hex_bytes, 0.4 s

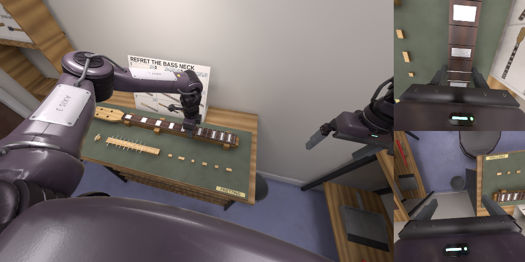R 379 372 200, 0 100 0, -96 0 27, 110. L -25 614 443, 0 100 0, 26 0 96, 59. Base. Head 16 54. Camera 677, 0 81 58, 100 0 0

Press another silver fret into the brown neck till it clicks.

7FF7FD8018008008000007FF8028548008008008CD800800800800800
